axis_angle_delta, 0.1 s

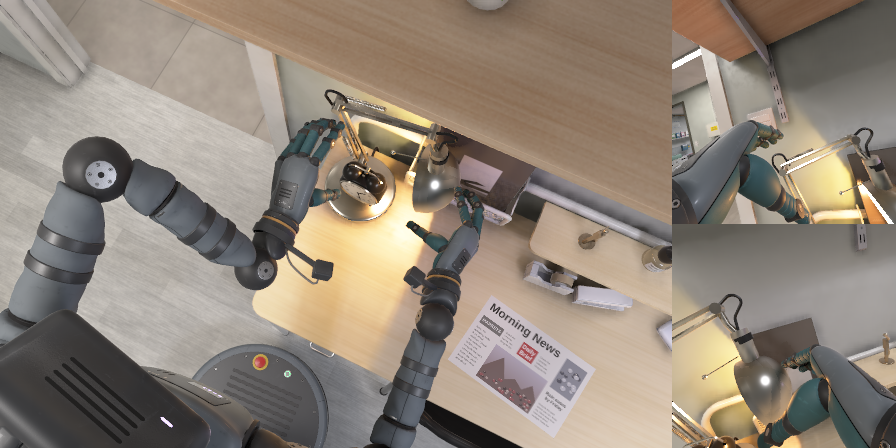R 560 -247 226, 66 56 -50, 74 -59 32, 96, tips 15 -12 123, 22 96 127, 4 105 126, -13 107 122, -28 104 102. L 518 -57 379, 75 -26 -60, -66 -26 -71, 96, tips 15 12 123, 21 -106 124, 4 -106 125, -13 -107 122, -27 -103 103. Camera 202 -191 1227, 25 11 -96, 38 -92 0

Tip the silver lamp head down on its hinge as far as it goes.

right position: -3.7 -1.7 3.0; rotation: -0.55 -0.43 0.71 0.5; thumb: 0.0 0.0 0.0; index: 0.0 0.2 0.0; middle: 0.0 0.1 0.0; ring: 0.0 0.0 0.0
left position: -0.1 -0.1 0.0; thumb: 0.0 0.0 0.0; index: 0.0 0.0 0.0; ring: 0.0 0.0 0.0; little: -0.1 -0.1 -0.1
